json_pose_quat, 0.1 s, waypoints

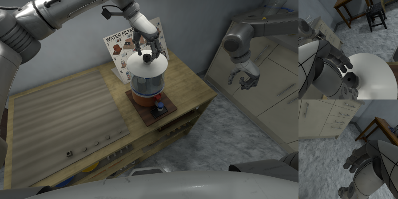R 490 -466 205, 0 0 -100, -51 -86 0, 42, tips 14 22 134, 26 79 135, 7 80 135, -11 44 71. L 591 -41 323, -1 1 -100, 54 84 0, 46, tips 14 -20 134, 26 -81 136, 7 -82 136, -11 -44 71. Base. Head -6 55. Camera 128 -9 668, 56 -6 -83, -10 -100 0
{"right": {"position": [0.490, -0.466, 0.205], "rotation": [0.001, 0.965, -0.262, -0.002], "gripper": 0.042, "thumb": [0.014, 0.022, 0.134], "index": [0.026, 0.079, 0.135], "middle": [0.007, 0.080, 0.135], "ring": [-0.011, 0.044, 0.071]}, "left": {"position": [0.591, -0.041, 0.323], "rotation": [0.008, -0.282, -0.959, -0.003], "gripper": 0.046, "thumb": [0.014, -0.020, 0.134], "index": [0.026, -0.081, 0.136], "middle": [0.007, -0.082, 0.136], "ring": [-0.011, -0.044, 0.071]}, "base": [0.000, 0.000, 0.000], "head": [-0.099, 0.969]}

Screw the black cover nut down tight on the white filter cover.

{"right": {"rotation": [0.004, 0.966, -0.259, -0.002], "thumb": [0.014, 0.021, 0.134], "middle": [0.006, 0.080, 0.135]}, "left": {"position": [0.572, -0.040, 0.338], "rotation": [0.011, -0.282, -0.959, -0.003], "gripper": 0.059, "thumb": [0.013, -0.012, 0.134], "index": [0.026, -0.089, 0.136], "middle": [0.007, -0.090, 0.136]}, "head": [-0.100, 0.967]}
